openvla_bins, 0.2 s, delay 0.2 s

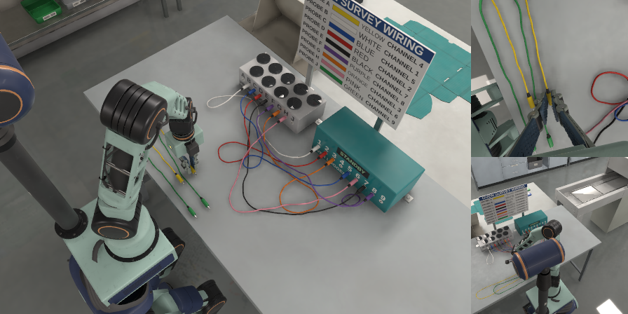R -142 29 1306, 2 54 84, 80 -51 31, 10. Base. Camera 1134, -2 -55 -84

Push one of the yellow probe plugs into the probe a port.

137 97 134 127 108 95 0 128 128 128
